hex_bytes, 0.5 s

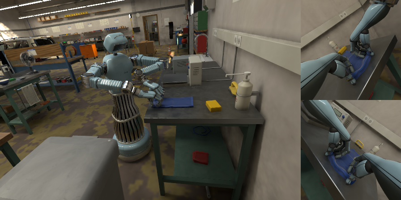R -31 518 968, 5 100 1, 99 -6 16, 24, tips 17 70 127, 25 110 127, 6 110 127, -11 110 123, -28 113 107. L -13 518 1074, 4 100 -4, -81 6 59, 24, tips 16 -70 127, 25 -110 127, 7 -110 127, -11 -110 122, -28 -112 106. Camera 1417, -5 44 90, 99 12 0

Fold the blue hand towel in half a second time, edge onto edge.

804826802800800801E4C80181D7FE8037A88058017AC80480179F8017FE79A8007FF7D5806800800801E507FF7DB7FF80385680880285180880185F8017FF864800
